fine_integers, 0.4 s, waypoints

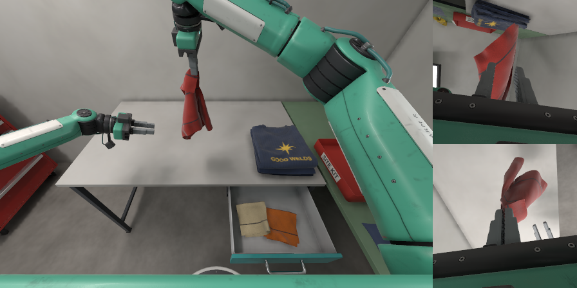R 662 73 1276, 24 0 -97, -97 9 -24, 2. L 628 264 1061, 24 -91 -34, 97 25 0, 29. Base. Head 0 45. Camera 138 3 1469, 70 0 -71, 0 -100 0
66154,7291,127637,-19860,21785,-2405,241,62847,26351,106093,12307,15979,-8723,2887,0,0,0,10,7849

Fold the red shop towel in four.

66160,7333,127808,-22535,19247,-2767,0,62760,26363,105277,12306,15988,-8725,2887,11,3,0,10,7861
